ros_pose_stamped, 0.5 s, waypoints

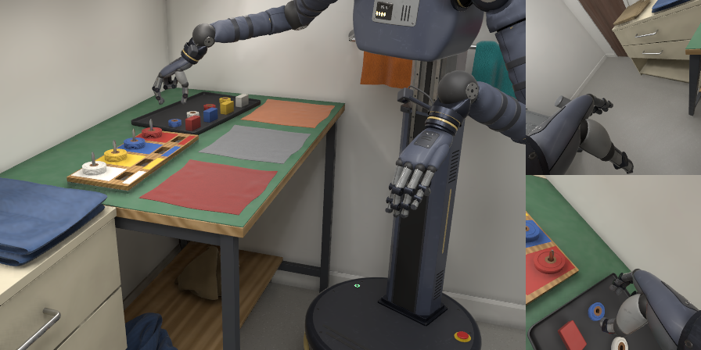R 294 -669 89, 0 0 -100, 66 -75 0, 53, tips 15 13 125, 23 82 126, 6 81 125, -10 40 66, -21 39 60. L 453 287 113, 0 0 -100, -100 0 0, 96, tips 15 12 123, 21 -106 124, 4 -106 125, -13 -107 122, -28 -104 102. Base. Camera 1400 845 596, -65 -66 -38, -71 70 0
right_pose: {position: {x: 0.2942, y: -0.6690, z: 0.0890}, orientation: {x: -0.935, y: -0.354, z: -0.001, w: 0.000}}
right_gripper: {position: 0.0533}
right_thumb: {thumb_x: 0.0152, thumb_y: 0.0133, thumb_z: 0.1246}
right_index: {index_x: 0.0233, index_y: 0.0819, index_z: 0.1257}
right_middle: {middle_x: 0.0062, middle_y: 0.0813, middle_z: 0.1253}
right_ring: {ring_x: -0.0097, ring_y: 0.0404, ring_z: 0.0658}
right_little: {little_x: -0.0213, little_y: 0.0392, little_z: 0.0595}
left_pose: {position: {x: 0.4532, y: 0.2872, z: 0.1133}, orientation: {x: 0.707, y: -0.707, z: 0.000, w: 0.000}}
left_gripper: {position: 0.0960}
left_thumb: {thumb_x: 0.0150, thumb_y: 0.0120, thumb_z: 0.1231}
left_index: {index_x: 0.0211, index_y: -0.1057, index_z: 0.1242}
left_middle: {middle_x: 0.0040, middle_y: -0.1062, middle_z: 0.1253}
left_ring: {ring_x: -0.0126, ring_y: -0.1069, ring_z: 0.1215}
left_little: {little_x: -0.0282, little_y: -0.1044, little_z: 0.1022}
base: {forward: 0.0000, left: 0.0000, turn_left: 0.000}

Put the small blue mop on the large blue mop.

right_pose: {position: {x: 0.2903, y: -0.6715, z: 0.0197}, orientation: {x: -0.935, y: -0.354, z: 0.001, w: 0.000}}
right_gripper: {position: 0.0543}
right_thumb: {thumb_x: 0.0152, thumb_y: 0.0126, thumb_z: 0.1246}
right_index: {index_x: 0.0233, index_y: 0.0823, index_z: 0.1257}
right_middle: {middle_x: 0.0063, middle_y: 0.0812, middle_z: 0.1253}
right_ring: {ring_x: -0.0097, ring_y: 0.0404, ring_z: 0.0659}
right_little: {little_x: -0.0211, little_y: 0.0393, little_z: 0.0596}
left_pose: {position: {x: 0.4538, y: 0.2872, z: 0.1135}, orientation: {x: 0.707, y: -0.707, z: 0.000, w: 0.000}}
base: {forward: 0.0000, left: -0.0001, turn_left: 0.000}
